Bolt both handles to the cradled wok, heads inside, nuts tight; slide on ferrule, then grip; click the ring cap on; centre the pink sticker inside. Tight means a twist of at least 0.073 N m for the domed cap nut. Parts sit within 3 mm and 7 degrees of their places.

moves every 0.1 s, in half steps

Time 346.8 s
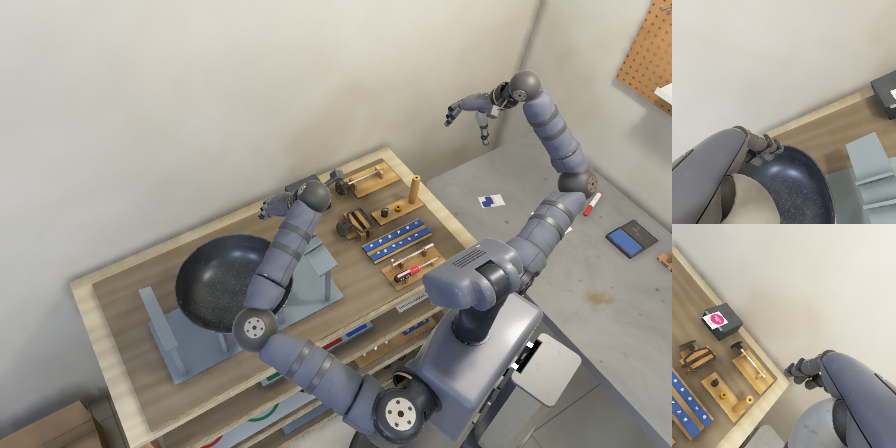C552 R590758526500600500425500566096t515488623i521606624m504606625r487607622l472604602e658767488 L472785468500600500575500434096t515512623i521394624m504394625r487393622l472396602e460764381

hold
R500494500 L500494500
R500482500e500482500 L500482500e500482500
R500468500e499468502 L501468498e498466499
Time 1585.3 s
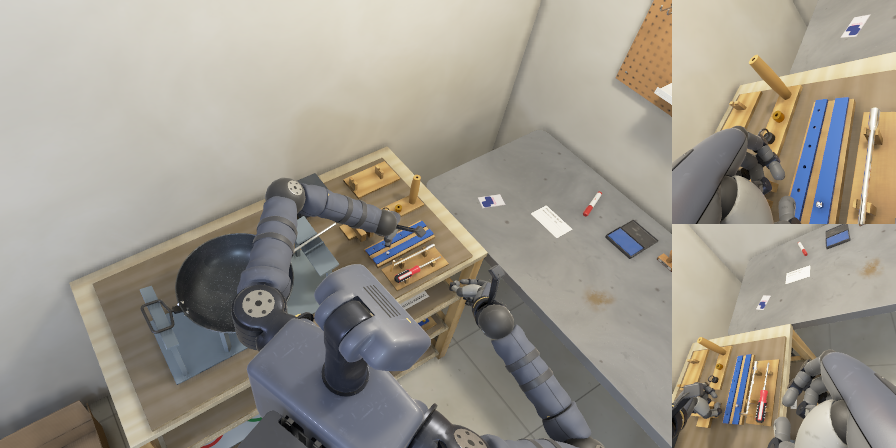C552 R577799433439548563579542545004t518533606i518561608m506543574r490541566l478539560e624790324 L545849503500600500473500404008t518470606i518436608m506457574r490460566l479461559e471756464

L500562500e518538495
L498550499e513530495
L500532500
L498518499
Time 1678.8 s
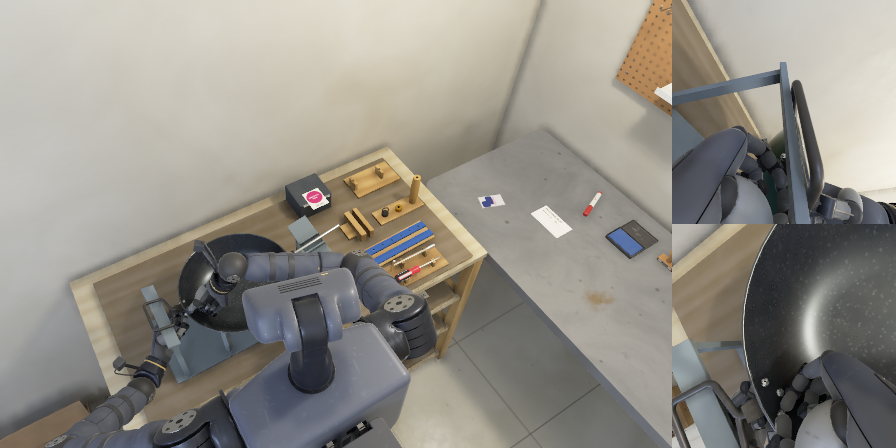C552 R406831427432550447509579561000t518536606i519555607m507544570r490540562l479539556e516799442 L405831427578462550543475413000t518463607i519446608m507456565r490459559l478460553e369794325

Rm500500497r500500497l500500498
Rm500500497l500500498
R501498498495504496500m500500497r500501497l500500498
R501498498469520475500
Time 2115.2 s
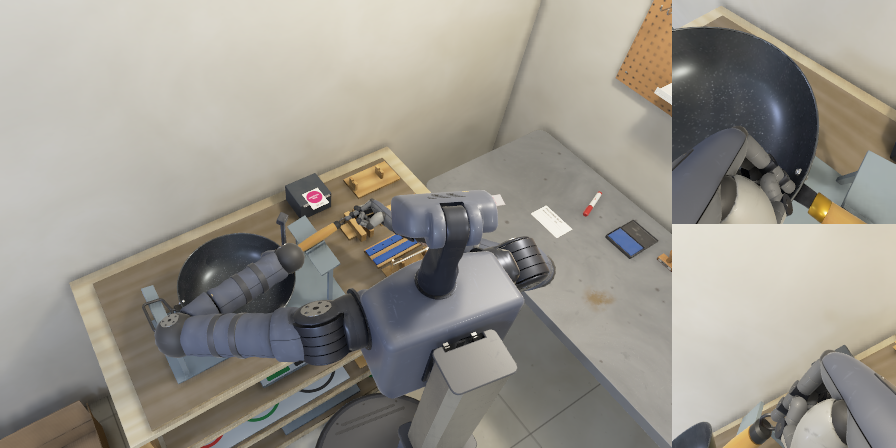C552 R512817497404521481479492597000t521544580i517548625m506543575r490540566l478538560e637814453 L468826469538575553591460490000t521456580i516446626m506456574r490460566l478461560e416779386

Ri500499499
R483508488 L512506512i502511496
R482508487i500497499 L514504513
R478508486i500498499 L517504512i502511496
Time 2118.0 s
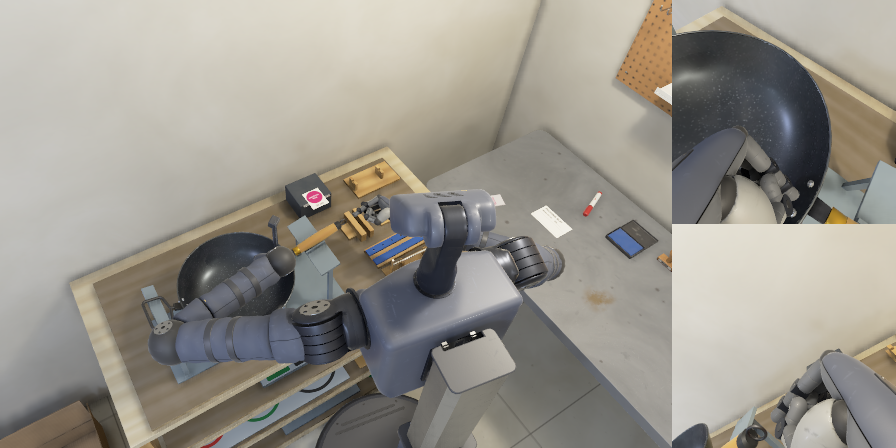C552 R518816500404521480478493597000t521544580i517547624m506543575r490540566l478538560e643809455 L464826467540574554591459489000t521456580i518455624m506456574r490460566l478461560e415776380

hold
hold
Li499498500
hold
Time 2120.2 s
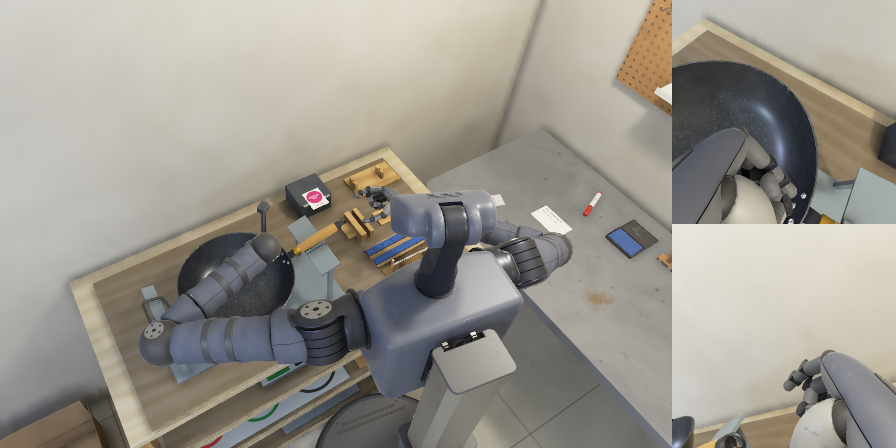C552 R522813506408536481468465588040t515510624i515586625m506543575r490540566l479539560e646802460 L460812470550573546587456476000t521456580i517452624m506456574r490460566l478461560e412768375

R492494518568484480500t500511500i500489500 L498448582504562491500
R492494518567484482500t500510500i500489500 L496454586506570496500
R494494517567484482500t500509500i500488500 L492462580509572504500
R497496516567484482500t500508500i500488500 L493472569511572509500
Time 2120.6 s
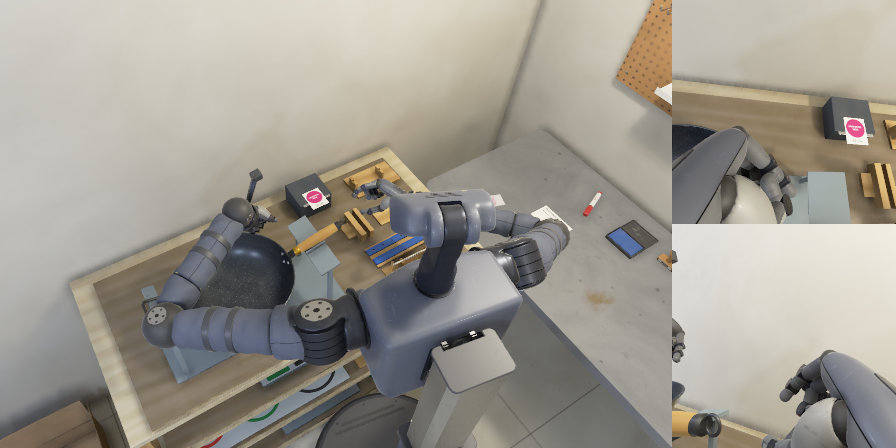C552 R521813510417555494452433556020t515522625i515572626m506543575r490540566l479539560e645796467 L460803487568571519563458434000t521456580i517452624m506456574r490460566l478461560e413767385

R499498517566484484500t500508500i500494500 L493482558511572514500
R499502517566484484500t500504500i500496500e490494513 L496490553512572517500
R499502517567482482500t500500499i500497499e488496512 L499496546514572517500
R499504517567482482500t501505498i501492498m500500499r500500499l500500499e489492515 L501498538517570516500
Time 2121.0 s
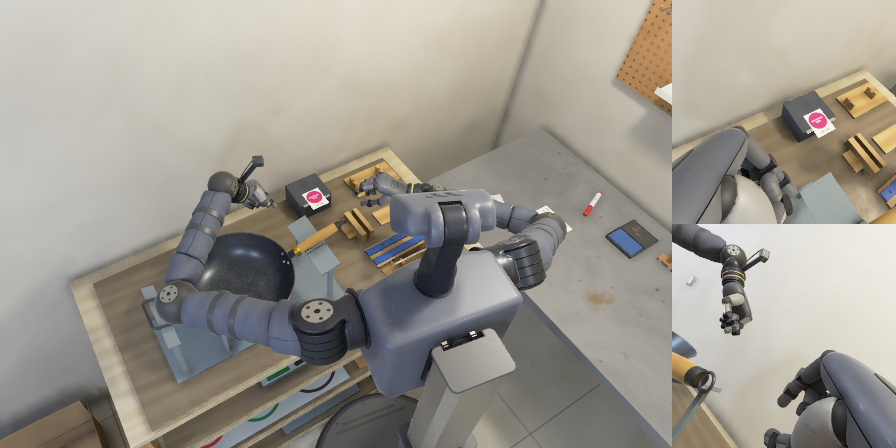C552 R521814515424563515438422511012t515527624i515565625m506543575r490540566l479539560e642794471 L459801497561578490523470407000t521456580i517452624m506456574r490460566l478461560e416768399

R500506515566480484500t500501500i500499500m500501500r500499500l501500500e488490517 L503500532517570516500
R499510513566478484500 L505502528517570516500
R499514513565476483500t500499501 L506502527519570515500
R500516511564476480500 L506502525520570514500
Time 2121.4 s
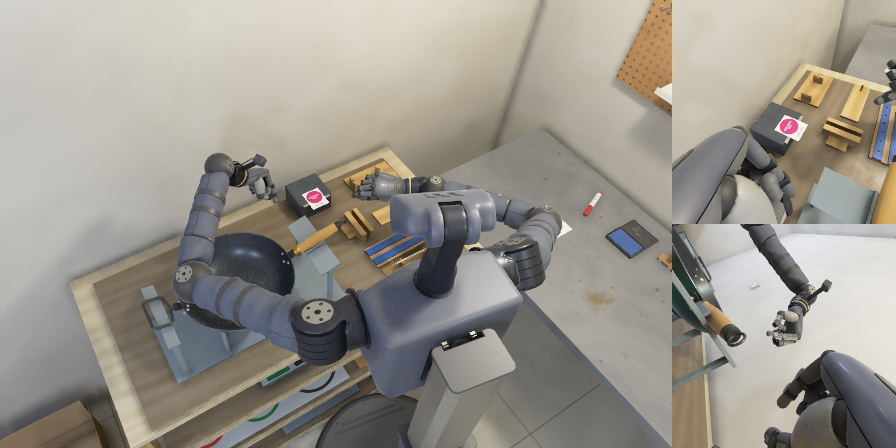C552 R520816518427560533431437463011t515528624i515565626m506544574r490540566l479539560e640792474 L459802503542587473475483405000t521456580i517452624m506456574r490460566l478461560e423769413

R498518510564474480500r500501500 L509502524522570510500e535492558
R497524507564472480500 L510500522525570509500
R496530505562472480500 L511496520526568510500
R496530505560470479500 L511492518525566507500
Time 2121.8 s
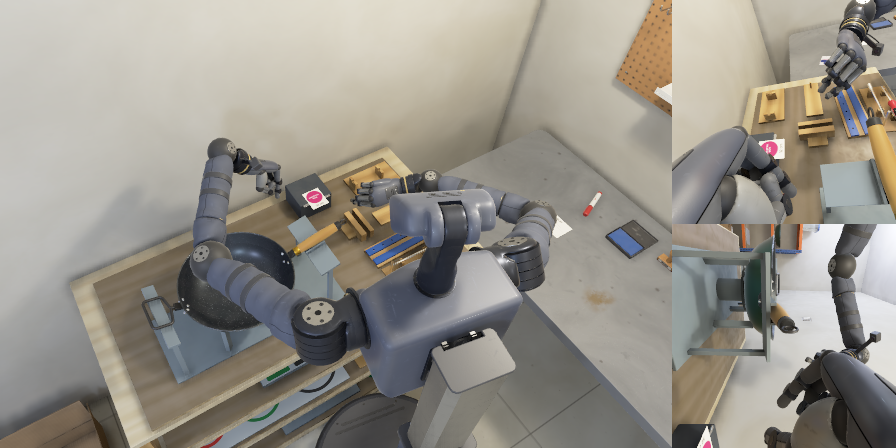C552 R520822520427552545436475427011t515528624i515565626m506544574r490540566l479539560e636790477 L460802507522594473431495427000t521456580i517452624m506456574r490460566l478461560e431768426

R498536505559468476500 L510492516523554504500
R497540507558468473500 L508496510516538503500
R496542509557468471500 L503498503510520502500
R497544512555468470500
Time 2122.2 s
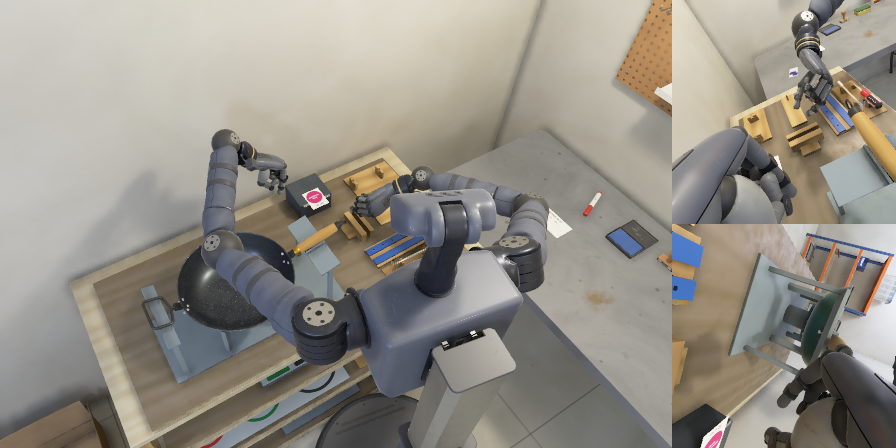C552 R519830522425545549457522413011t515528624i515565626m506544574r490540566l479539560e631787482 L462801510514597479416500446000t521456580i517452624m506456574r490460566l478461560e436766432

R496546514555468470500
R495546515556468468500
R488544517555470466500
R481542518555470466500
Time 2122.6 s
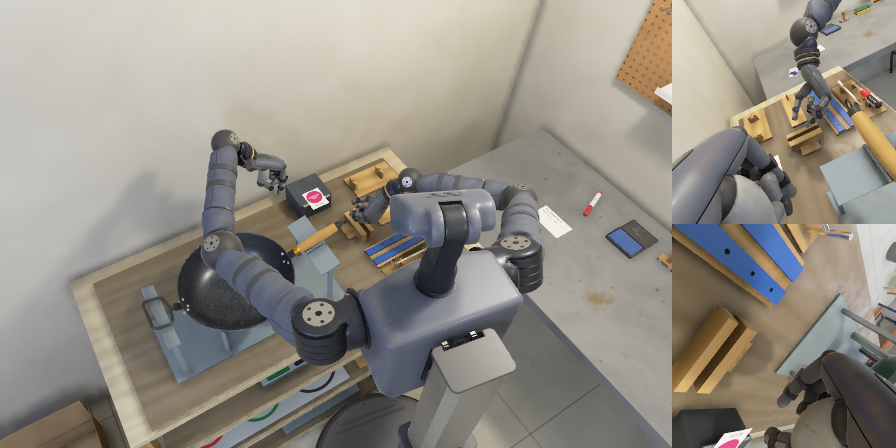C552 R517840526424543549487564424011t515528624i515565626m506544574r490540566l479539560e624784486 L462801510514597479416500446000t521456580i517452624m506456574r490460566l478461560e436766432

R472538518558472469500
R463532518560474470500
R451520517562476473500
R442510518562478480500
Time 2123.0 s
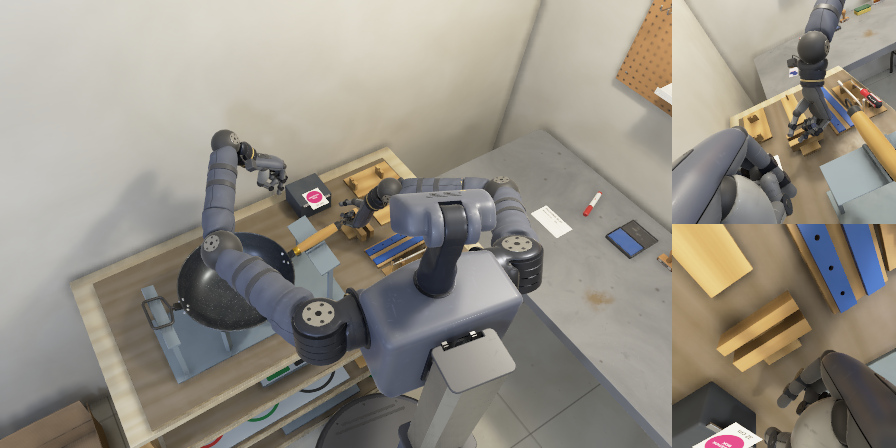C552 R508846530422535552516591462011t515528624i515565626m506544574r490540566l479539560e612781491 L461801509514597479416500446000t521456580i517452624m506456574r490460566l478461560e436766432

R445504510550484485500
R454500504537490490500
R475498502520496496500
R494500499507498499500
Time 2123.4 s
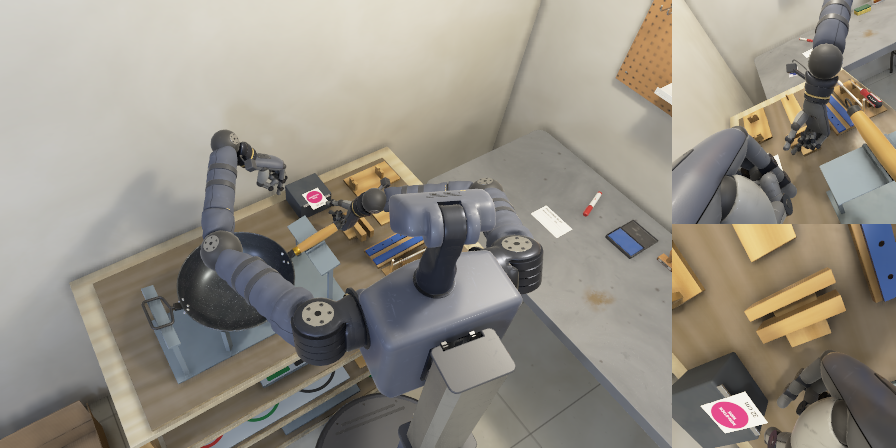C552 R500846531420528554523596485011t515528624i515565626m506544574r490540566l479539560e603783491 L461801509514597479416500446000t521456580i517452624m506456574r490460566l478461560e436766432

hold
hold
R498506505
R494512508
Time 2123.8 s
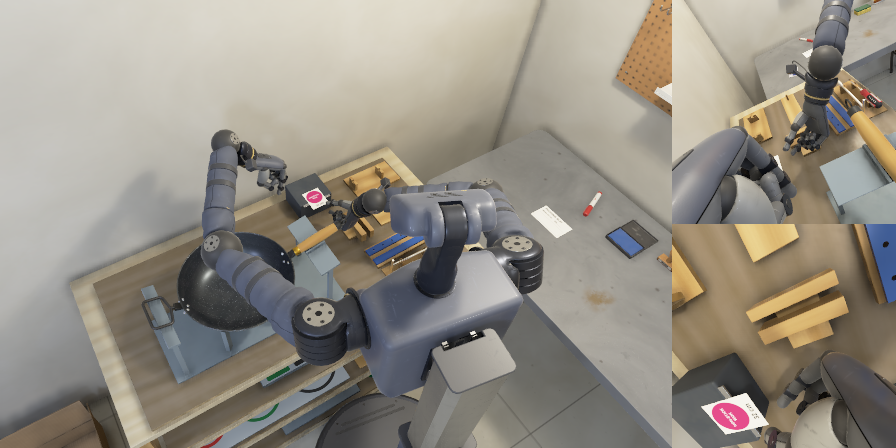C552 R499847532420527553523596485011t515528624i515565626m506544574r490540566l479539560e603784491 L462801509514597479416500446000t521456580i517452624m506456574r490460566l478461560e436766432

R492522514
R488528517
R489524519
R489518519
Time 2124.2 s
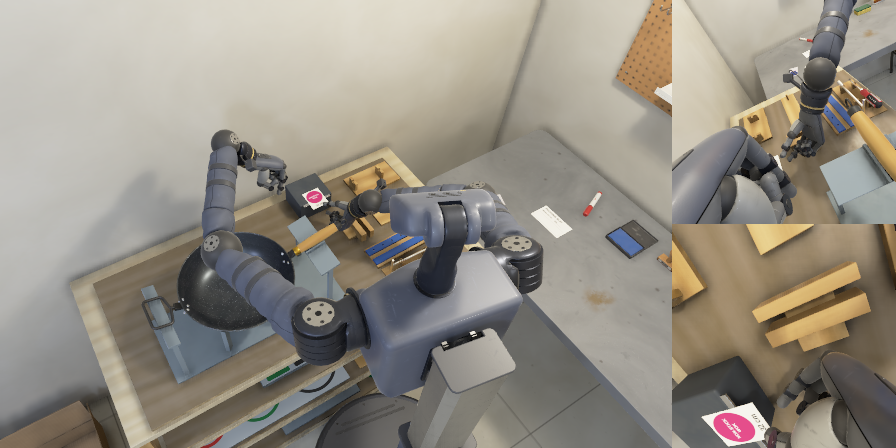C552 R497852536420527553523596485011t515528624i515565626m506544574r490540566l479539560e598786490 L461801509514597479416500446000t521456580i517452624m506456574r490460566l478461560e436766432

R489510519
R488502517
R490498517
R490500517
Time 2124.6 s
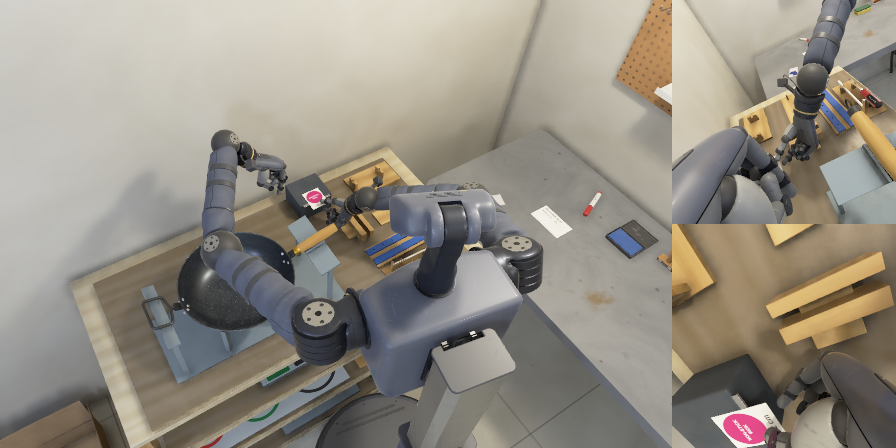C552 R495853540420528553523596485011t515528624i515565626m506544574r490540566l479539560e594786490 L461801509514597479416500446000t521456580i517452624m506456574r490460566l478461560e436766432

R491500516 L500500500
R493500510
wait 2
R500498500
hold
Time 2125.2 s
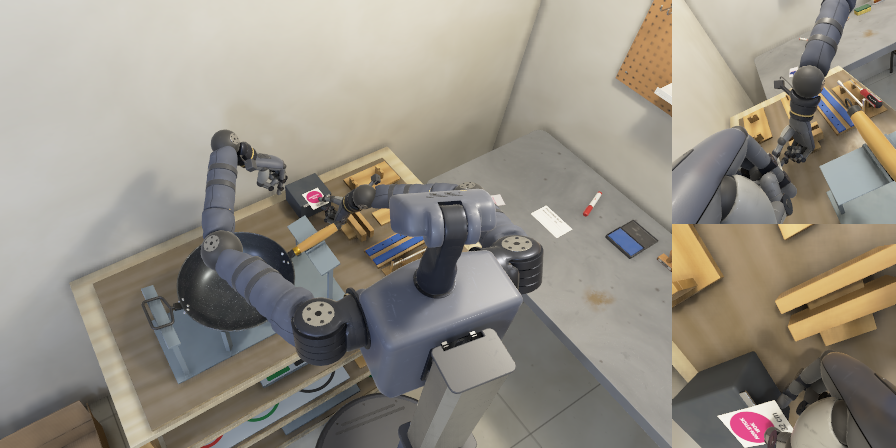C552 R493853542420528553523596485011t515528624i515565626m506544574r490540566l479539560e591786490 L461801509514597479416500446000t521456580i517452624m506456574r490460566l478461560e436766432

Rt500504500i500495500
R500500500t500505500
Rt500505500i500494500
Rt500505500i501494500
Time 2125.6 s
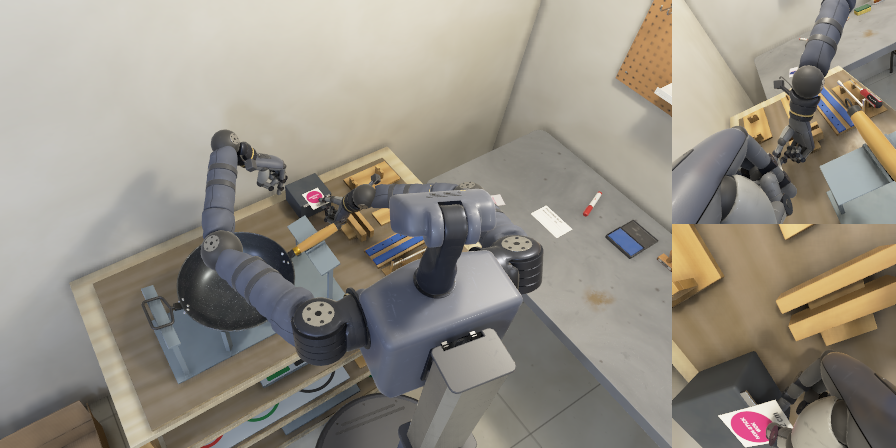C552 R493853542420528553523596485003t515533624i516560626m506544575r490540566l479539560e591786490 L461801509514597479416500446000t521456580i517452624m506456574r490460566l478461560e436766432

Rt500504500i501494500
Rt500505500i501494500
Rt500505500i501494500
Rt500505500
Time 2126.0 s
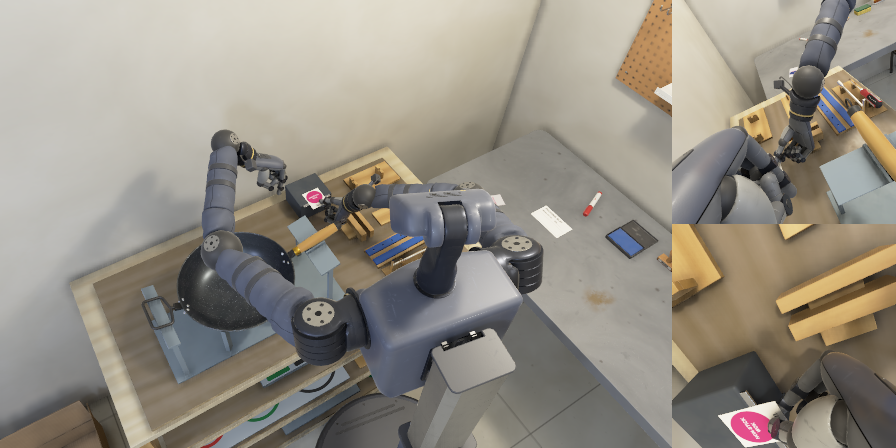C552 R493853542420528553523596485000t515539625i517553626m506544575r490540566l479539560e591786490 L461801509514597479416500446000t521456580i517452624m506456574r490460566l478461560e436766432

Rt500505500i500497499
Rt500503499i500496499
Rt501508496i501492497m500499497r500500498l500500498
Rt501512495i502489496m500500497r500500497l500500497
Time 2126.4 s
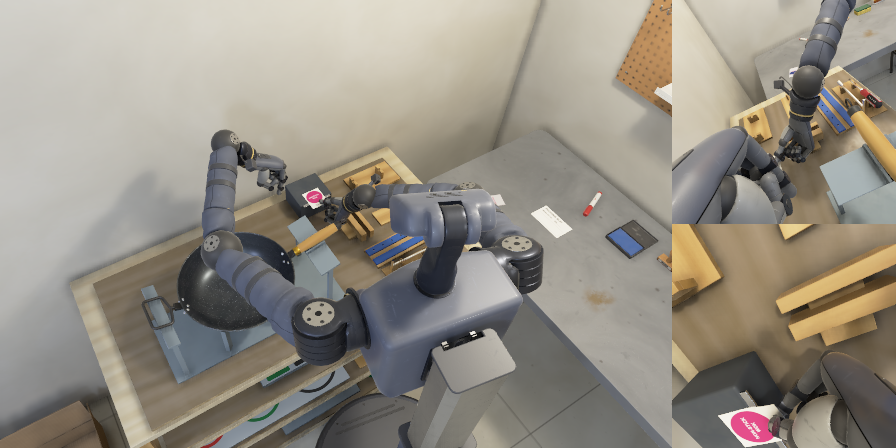C552 R493853542420527553523596485000t515539624i517551625m506544573r490540565l479539559e591786490 L461801509514597479416500446000t521456580i517452624m506456574r490460566l478461560e436766432

Rm500500497r500500497
Rm500500497r500500497l501500497
R503498499i502489496m500500497r500500497
R503496497m500500497r500500497l501500498
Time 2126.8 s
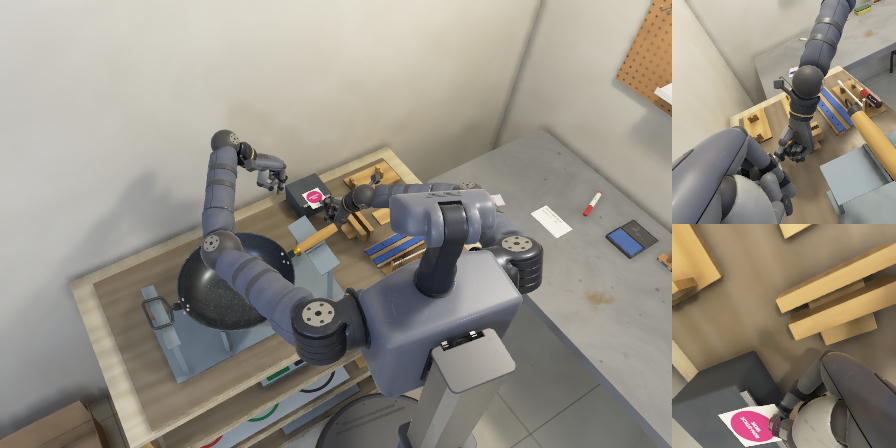C552 R493853542420527553523596485000t516540624i517551625m506544569r490540561l479539555e591786490 L461801510514597479416500446000t521456580i517452624m506456574r490460566l478461560e436766432

R504494495m500500497r500500497l500500498
R506490492
R507486490m500500497r500501497l500500498
R508484488e515486507
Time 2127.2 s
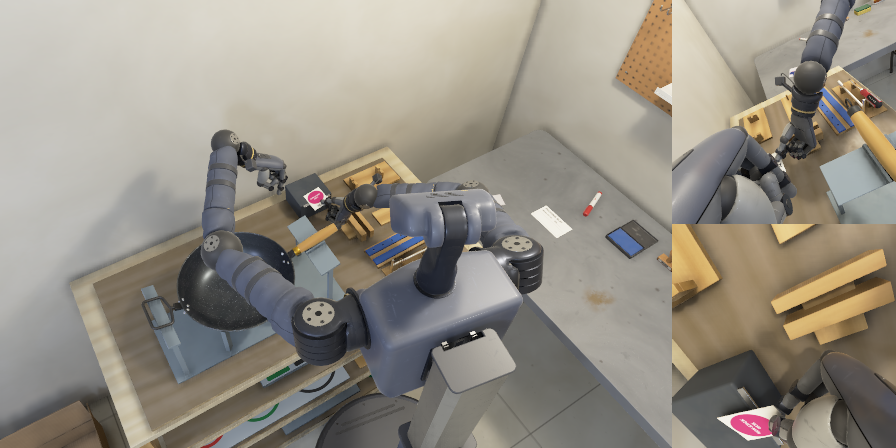C552 R495850540420528553523596485000t515540624i518550625m506544566r491541558l479539553e594785490 L461801509514597479416500446000t521456580i517452624m506456574r490460566l478461560e436766432

R509480484m500500497l500501498
R511474481m500501498r499501498
R514466480
R514454480
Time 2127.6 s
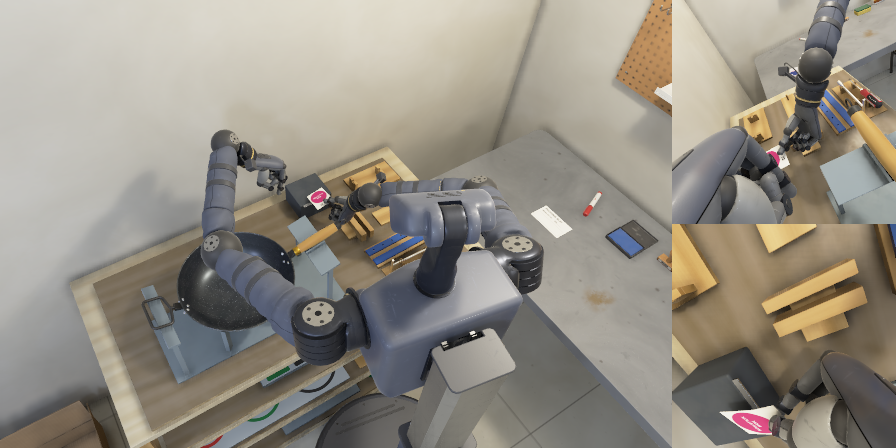C552 R497844536420528553523596485000t515540624i518550625m506545563r490541556l479540551e599782492 L461801510514597479416500446000t521456580i517452624m506456574r490460566l478461560e436766432

R515436482497500501500m500500499r500502499l500501500
R514424484496502500500
R501426492491508500500
R488436497483514499500
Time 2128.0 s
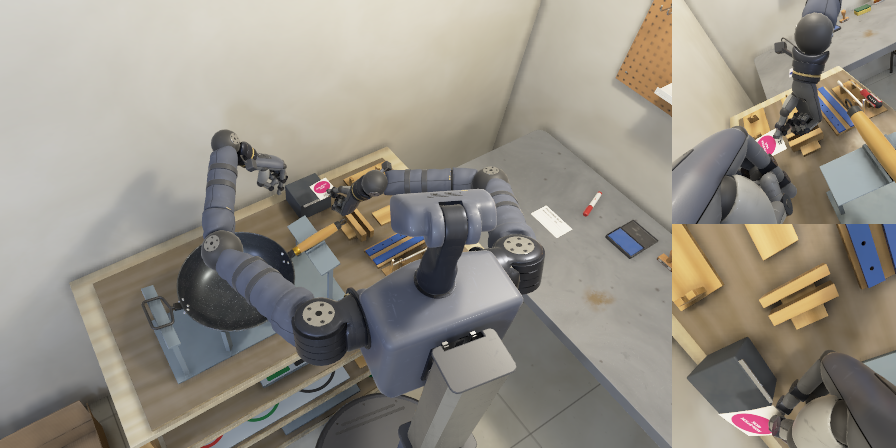C552 R499829533422530555522595479000t515540624i518550625m506545562r490543556l478541551e604775494 L462801509514597479416500446000t521456580i517452624m506456574r490460566l478461560e436766432

R476444496476518500500e466464511
R468446492472520498500
R467446481470520498500
R466442469468518499500
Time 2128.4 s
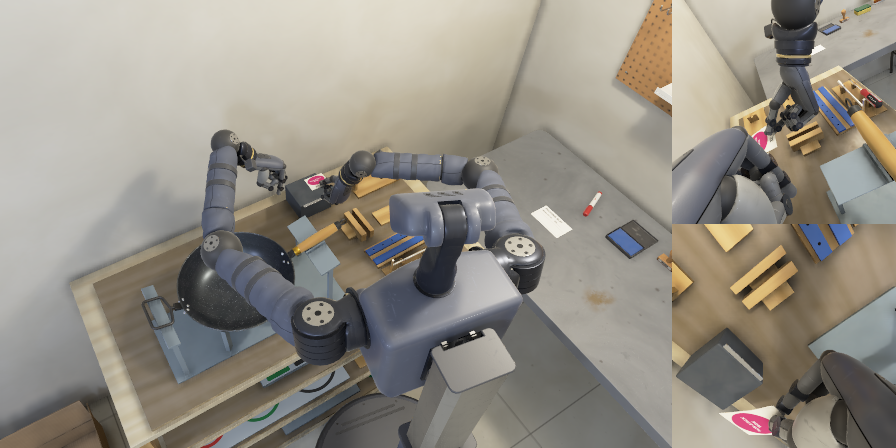C552 R493817530431543558519588456000t515540624i518550625m506545562r490543556l478541551e596768496 L461801510514597479416500446000t521456580i517452624m506456574r490460566l478461560e436766432

R467440457468516499500
R466436443469516497500
R469436427468516492500
R476436412470516489500t502512496i501490496
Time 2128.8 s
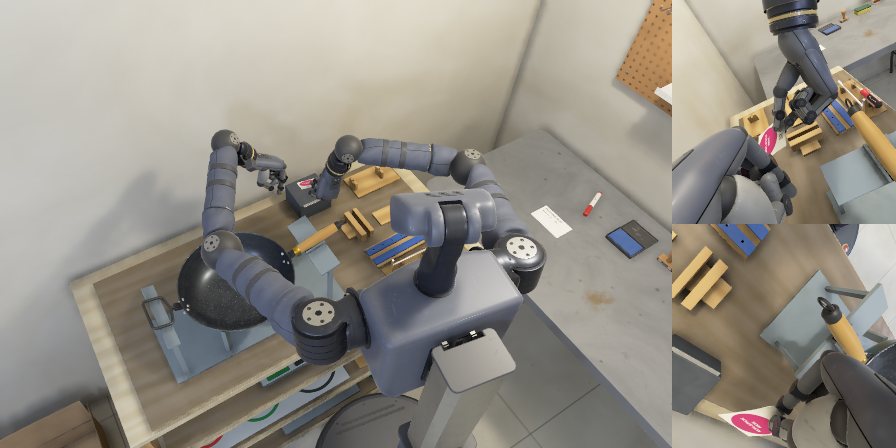C552 R486804517440560554515574434000t515540624i518550625m506545562r490543556l478541551e587761496 L461801510514597478416500446000t521456580i517452624m506456574r490460566l478461560e436766432

R485442401476518485500
R493450398481518483500
R504466414488516483500
R509482441493514486500
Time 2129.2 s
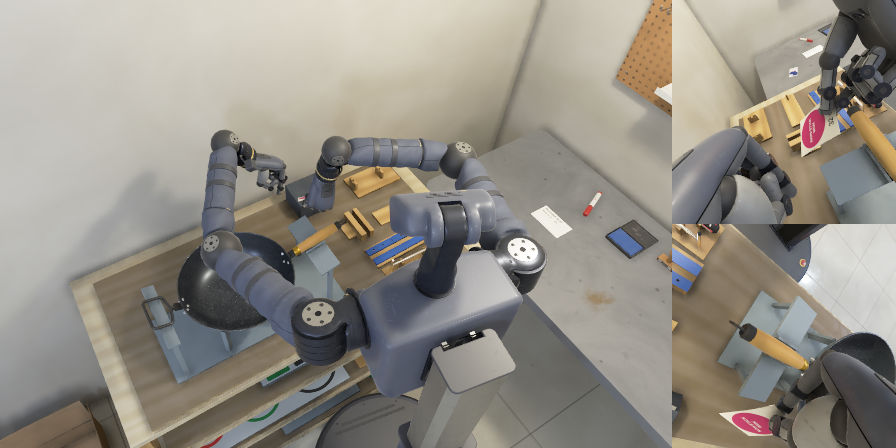C552 R486795497455572553514564424000t515540624i517551625m506545562r490543556l478541551e579754495 L461801509514597479416500446000t521456580i517452624m506456574r490460566l478461560e436766432

R507494470498508490500
hold
hold
hold
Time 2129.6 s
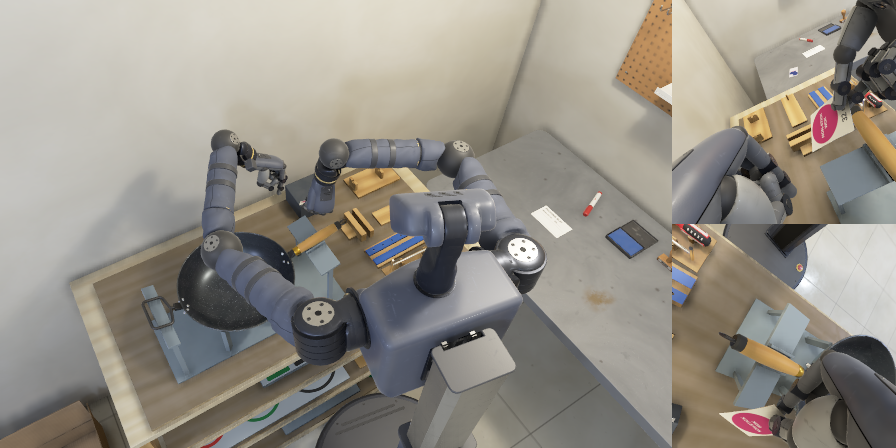C552 R487795494458574553514563424000t515540624i517551625m506545562r490543556l478541551e577753494 L461801510514597479416500446000t521456580i517452624m506456574r490460566l478461560e436766432

B500500501
B500500508
B500500521
L496500498 B500500537
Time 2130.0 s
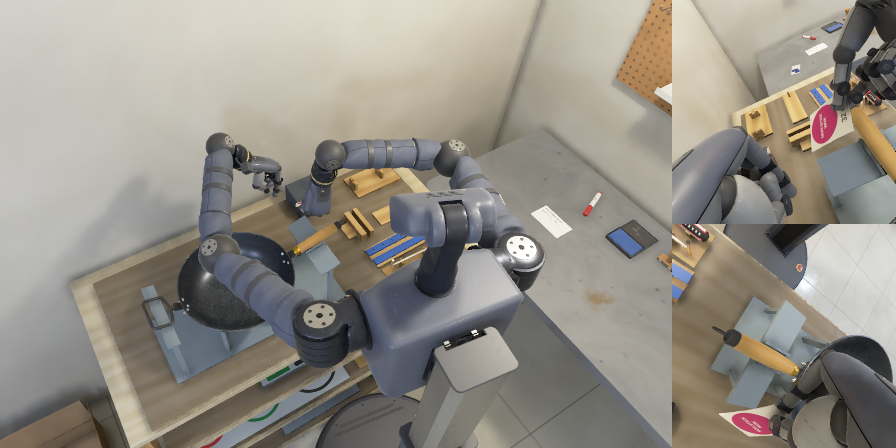C552 R483795492456574551517563424000t515540624i517551625m506545562r490543556l478541551e574753495 L457801506515597479418500442000t521456580i517452624m506456574r490460566l478461560e435766429

R495500496 B500500550
B500500561
R495498496 L497498497 B500500568
L499498497 B500500572
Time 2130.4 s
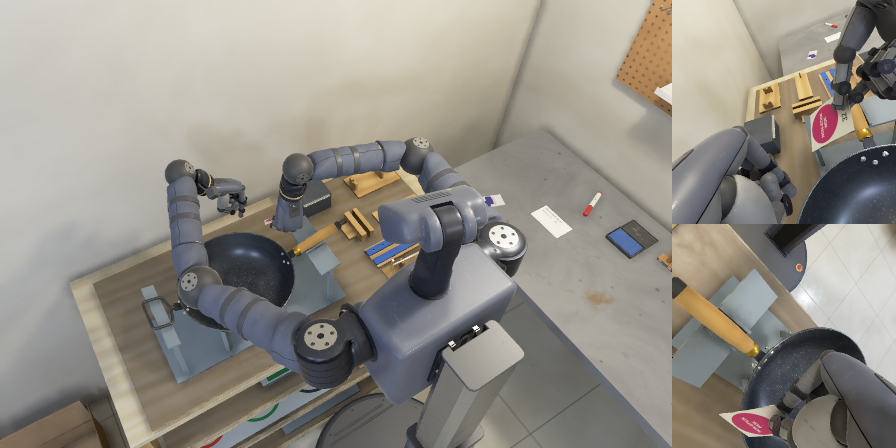C552 R462795476447574542531563429000t515540624i517551625m506545562r490543556l478541551e553753497 L433801485519597482431500428000t521456580i517452624m506456574r490460566l478461560e428766408

B500500572
B500500569
B500500562
R502500501 B500500553
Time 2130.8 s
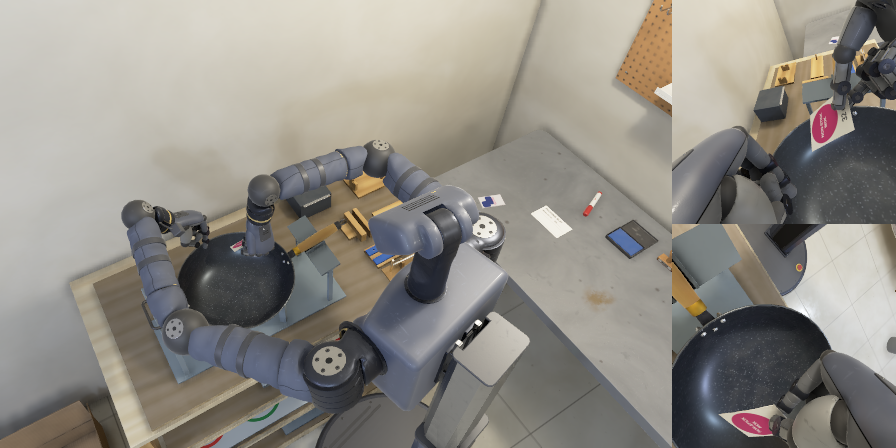C552 R444795456440574531545563437000t515540624i517551625m506545562r490543556l478541551e528753494 L414801459522597487447501415000t521456580i517452624m506456574r490460566l478461560e424766381

L504500502 B500500542
B500500528
R503500503 L503500503 B500500513
R504500506 L504500506
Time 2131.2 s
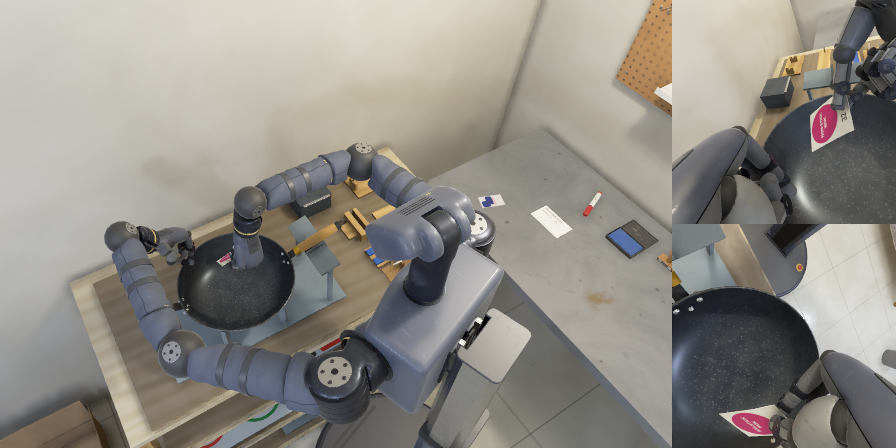C552 R439795448438574527549563440000t515540624i517551625m506545562r490543556l478541551e517753491 L409801449523597488453501412000t521456580i517452624m506456574r490460566l478461560e424766369

hold
hold
hold
hold
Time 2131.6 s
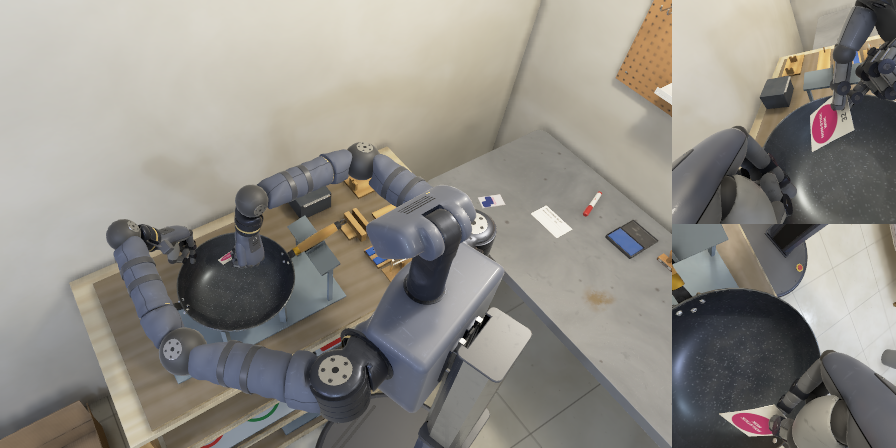C552 R439795449438574526549563440000t515540624i517551625m506545562r490543556l478541551e518753492 L409801450523597488453500412000t521456580i517452624m506456574r490460566l478461560e425766370

R500522500497504503500 L505512502
R501550503493508506500 L512526508
R502580505491510509500 L518540513
R500596504488512512500 L520550514
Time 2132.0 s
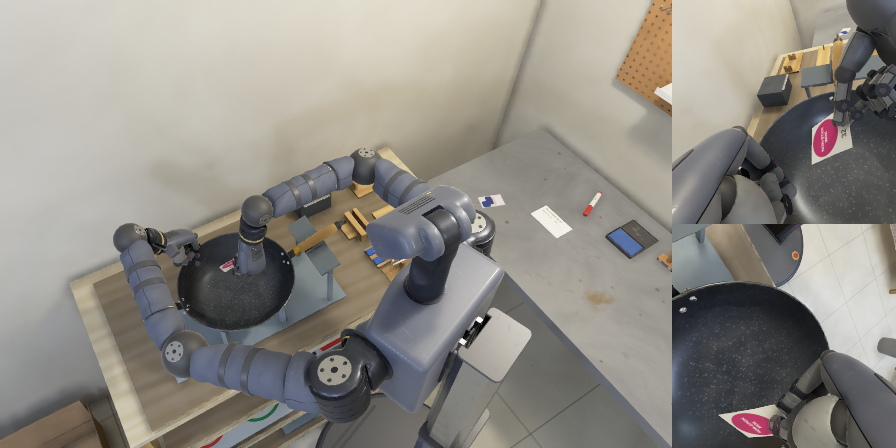C552 R439808449436572527542562434000t515540624i517551625m506545562r490543556l478541551e520759494 L412808451523597488453500412000t521456580i517452624m506456574r490460566l478461560e425769370

R501598503489512510500 L523556513
R501586503491510509500 L523558513
R502570501 L525556513500502500500
R500554500499502502500 L525554513
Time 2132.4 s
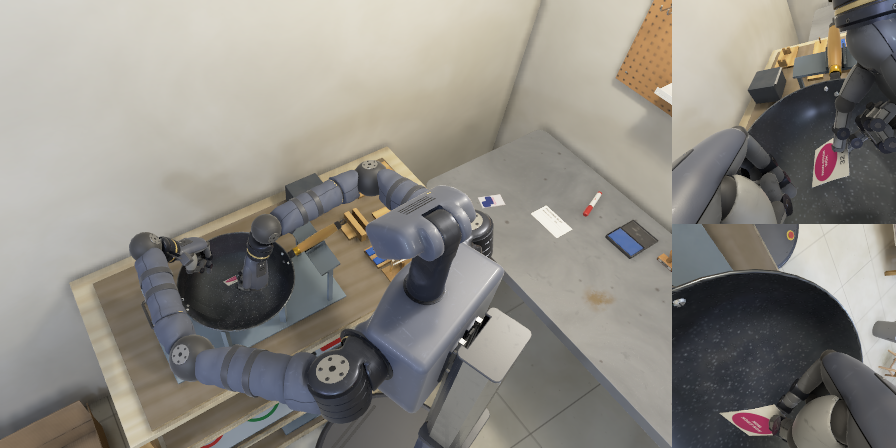C552 R439825450434570527535560428000t515540624i517551625m506545562r490543556l478541551e525771495 L417820454523597488452500412000t521456580i517452624m506456574r490460566l478461560e427776371

R500540500 L517544512
R501528498 L512532508
R501514498 L507516503
hold
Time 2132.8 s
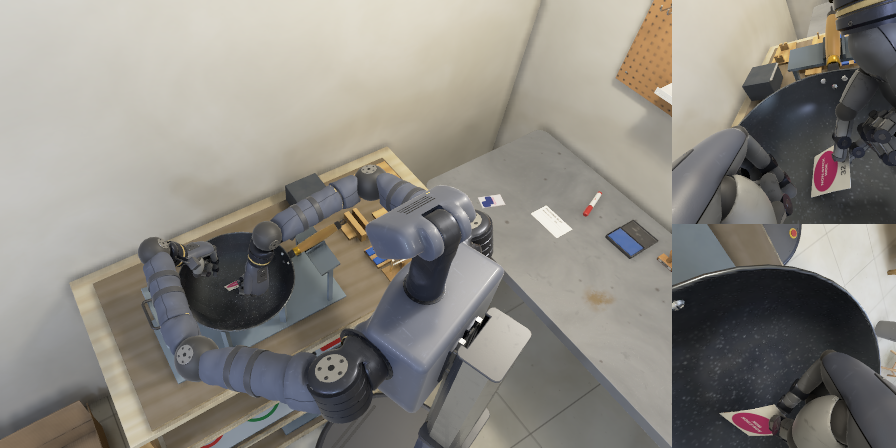C552 R439831450434570527535561428000t515540624i517551625m506545562r490543556l478541551e525775494 L419826456523597488452500412000t521456580i517452624m506456574r490460566l478461560e429780372

hold
hold
R499504502 L504504502
R498510504 L508508501
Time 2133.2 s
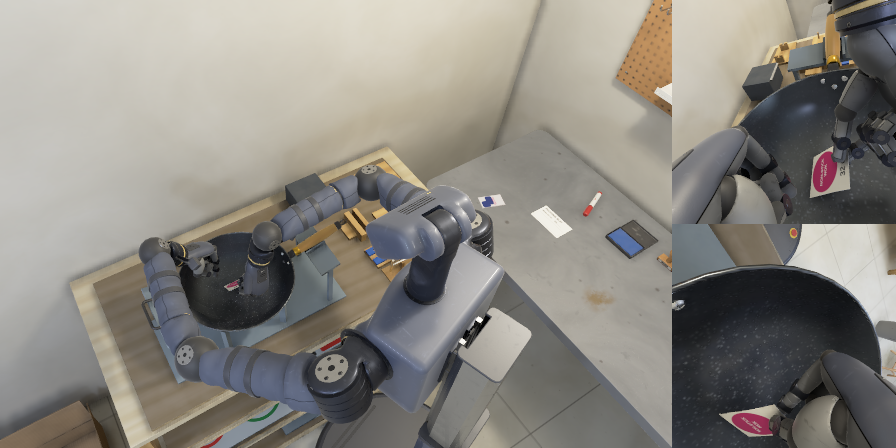C552 R439831450434570527535561428000t515540624i517551625m506545562r490543556l478541551e525775494 L420826456523597488452500412000t521456580i517452624m506456574r490460566l478461560e429780372

R501512503 L512514503
R502510501t503511496 L514518502
R503510499 L516518503e501504494
R502510495 L516518503
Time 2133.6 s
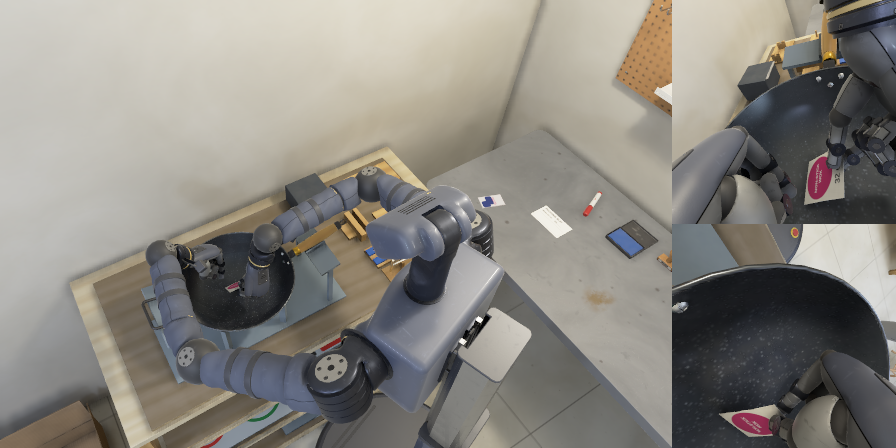C552 R439834450434570527535561428000t516540624i517551625m506545562r490543556l478541551e526776494 L423830457523597487452500412000t521456580i517452624m506456574r490460566l478461560e429781371

R503512493 L515516505
R506512492 L516518503
R506512492 L514518502
R505512494 L513518501
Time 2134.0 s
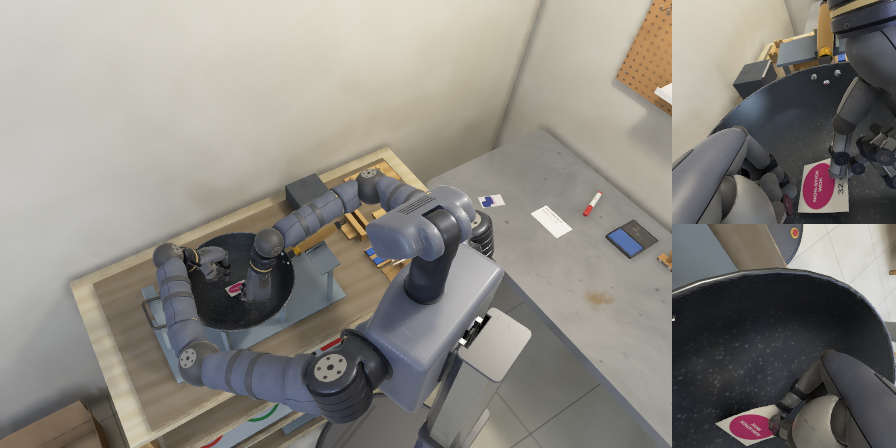C552 R440836448434570527535561428000t516540624i517551625m506545562r490543556l478541551e526778493 L426834457523597488452500412000t521456580i517452624m506456574r490460566l478461560e430783371

R502512495 L512514503
R502512496 L510514502
R501512498 L510514502
R501510498 L510514502
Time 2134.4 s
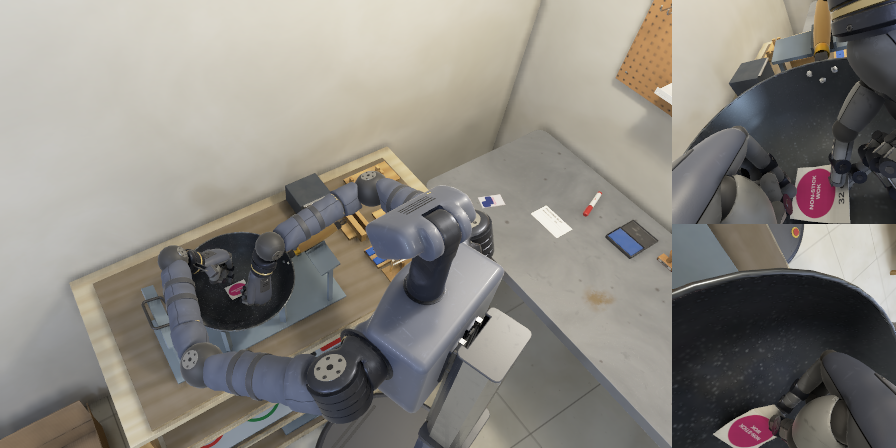C552 R440839448434570527535561428000t516540624i517551625m506545562r490543556l478541551e526779493 L428837458523597488452500412000t521456580i517452624m506456574r490460566l478461560e431785371

R501506498 L508512501
L506508501
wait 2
L500500500
hold
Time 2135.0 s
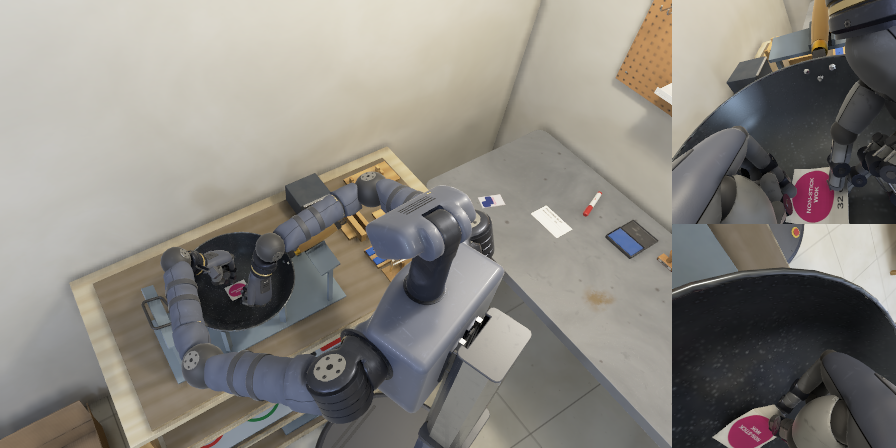C552 R440839447434570527535561428000t516540624i517551625m506545562r490543556l478541551e526780493 L429839458523597488452500412000t521456580i517452624m506456574r490460566l478461560e432786371

hold
hold
R501500503 L503506499
L504512500
L506516501
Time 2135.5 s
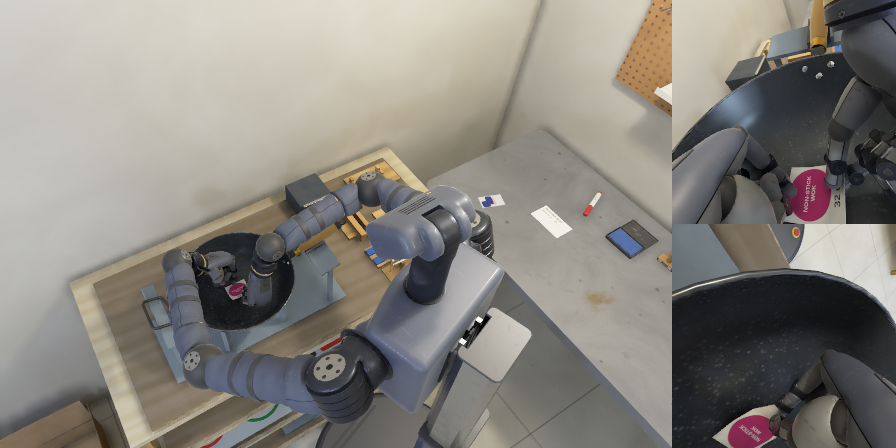C552 R440839448434570527535561428000t516540624i517551625m506545562r490543556l478541551e526780493 L430841458523597488452500412000t521456580i517452624m506456574r490460566l478461560e432787371

L506514501
R500500500 L504512500
L502508501
L500506500
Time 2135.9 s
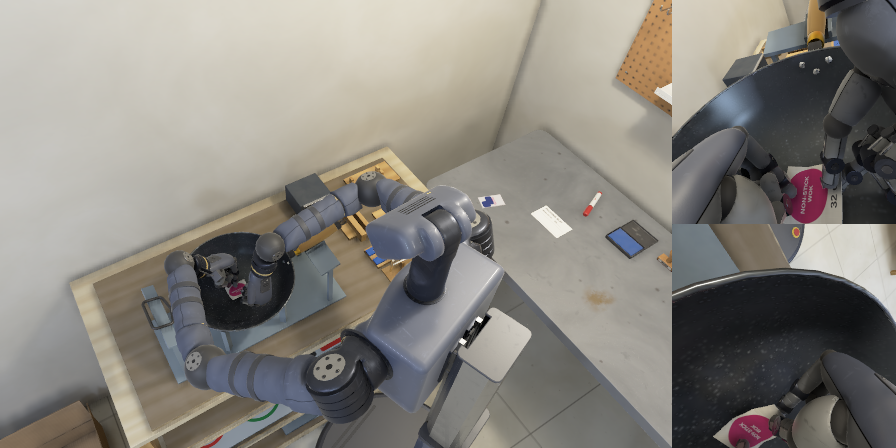C552 R440839448434570527535561428000t516540624i517551625m506545562r490543556l478541551e526780493 L431843458523597488452500412000t521456580i517452624m506456574r490460566l478461560e433788371

L500504500
L498506499i500500501
L498508499i499496502
L499510497i499497501
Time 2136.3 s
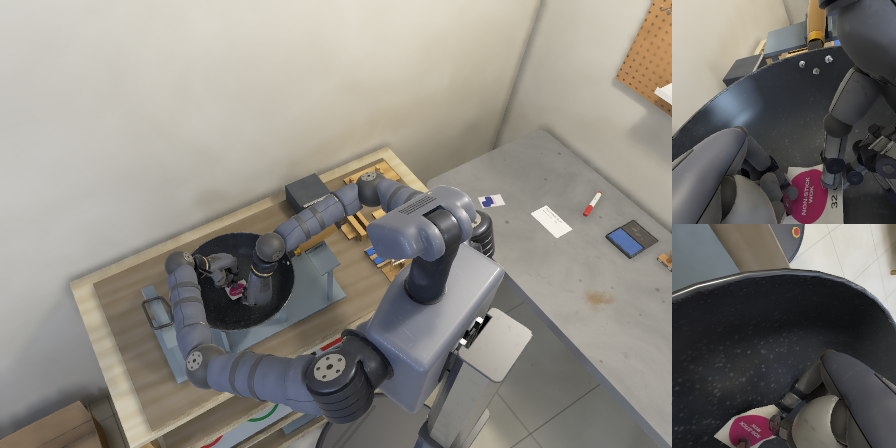C552 R440839448434570527535561428000t516540624i517551625m506545562r490543556l478541551e526780493 L431843458523597488452501412000t521456580i518454624m506456574r490460566l478461560e433788372

L499512497i500498501
hold
hold
Li499497501
Li499495501
